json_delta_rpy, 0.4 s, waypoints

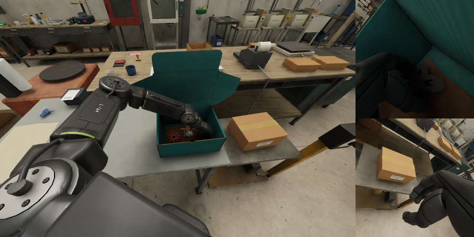R 383 -377 250, 0 0 -100, 100 0 0, 25, tips 13 21 104, 18 58 105, 3 57 105, -11 58 102, -23 60 91. L 507 58 25, 0 1 -100, -42 91 0, 44, tips 13 -10 104, 20 -70 105, 5 -65 105, -9 -36 47, -19 -35 43. Base. Head 25 48. Camera 125 32 579, 61 28 -74, 42 -91 0

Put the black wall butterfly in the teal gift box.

{"right": {"position": {"x": 0.0, "y": -0.1, "z": 0.0}, "grip": 0.30, "thumb": {"thumb_x": 0.0, "thumb_y": 0.1, "thumb_z": 0.0}, "index": {"index_x": -0.1, "index_y": 0.3, "index_z": -0.4}, "middle": {"middle_x": 0.0, "middle_y": -0.1, "middle_z": 0.0}, "ring": {"ring_x": -0.3, "ring_y": -0.5, "ring_z": 0.2}, "little": {"little_x": -0.2, "little_y": -0.6, "little_z": 0.3}}, "left": {"position": {"x": 0.0, "y": 0.1, "z": 0.2}, "thumb": {"thumb_x": -0.1, "thumb_y": 1.2, "thumb_z": 0.0}, "index": {"index_x": -0.1, "index_y": -1.0, "index_z": 0.0}, "middle": {"middle_x": 0.0, "middle_y": -1.0, "middle_z": 0.0}, "ring": {"ring_x": -0.1, "ring_y": -0.1, "ring_z": -0.2}, "little": {"little_x": 0.3, "little_y": 0.0, "little_z": 0.0}}, "base": {"forward": 0.1, "left": 0.1, "turn_left": 0.0}, "head": {"pan": -0.1, "tilt": 0.0}}
